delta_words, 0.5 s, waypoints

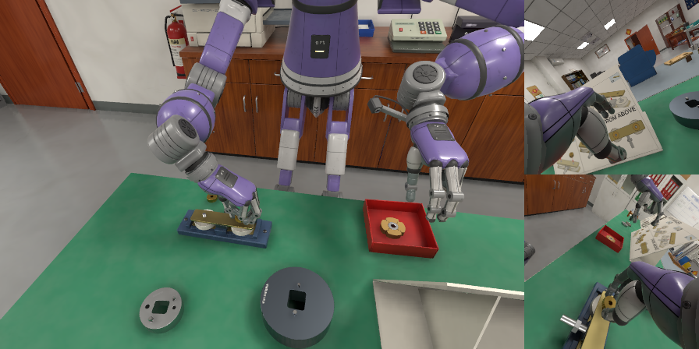R -69 469 415, 0 100 0, 96 0 -27, 19, tips 16 28 124, 24 63 125, 5 62 125, -10 43 55. L 259 362 333, -7 91 -41, -2 41 91, 66, tips 15 -6 124, 24 -87 126, 6 -87 125, -10 -40 66. Base. Camera 534, -3 65 76, 100 5 0

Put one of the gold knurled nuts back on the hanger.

R down 2 near 1 cw 47 tipleft 1 close 15t499517495i499494498m500491496r500500500 L right 0 close 1t500500500i500500500m500501500r500500500 B500500500
